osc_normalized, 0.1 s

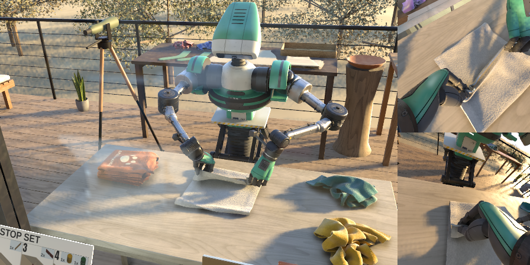R 487 -68 850, -8 -22 -97, -89 46 -3, 0, tips 16 40 124, 22 50 126, 3 49 126, -13 47 122, -28 49 110. L 481 165 847, -42 -27 -87, -90 27 35, 0, tips 19 -46 123, 22 -57 127, 3 -45 125, -12 -47 122, -27 -47 109. Base. Camera 1795 398 1733, -84 -30 -45, -32 95 -4

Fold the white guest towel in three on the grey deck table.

[-0.013, 0.002, 0.023, 0.017, -0.001, -0.007, 1.00, 0.000, 0.000, 0.000, 0.000, 0.000, 0.000, 0.000, 0.000, 0.000, 0.000, 0.000, 0.000, 0.000, 0.000, 0.000, -0.015, 0.001, 0.023, 0.030, -0.010, 0.080, 1.00, 0.000, 0.000, 0.000, 0.000, 0.000, 0.000, 0.000, 0.000, 0.000, 0.000, 0.000, 0.000, 0.000, 0.000, 0.000, 0.000, 0.000, 0.000]
